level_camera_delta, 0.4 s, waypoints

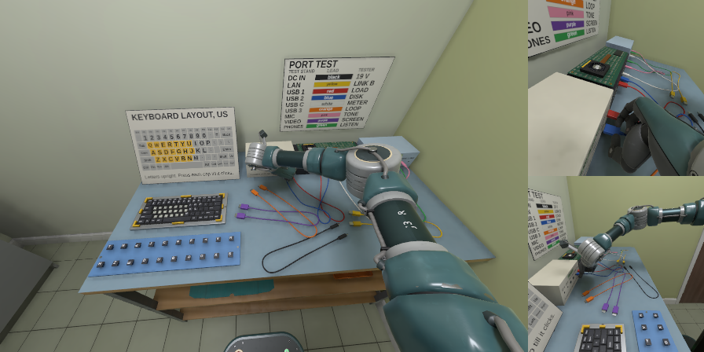R 84 529 544, 1 91 41, 100 -1 1, 4, tips 15 33 106, 18 59 109, 6 45 63, -10 43 56, -22 42 51. Base. Head -4 45. Camera 572, 0 71 71, 100 0 0

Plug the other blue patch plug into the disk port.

R498500508500502502496t504520488i505478484m500500500r500500500l500500500 B500500500
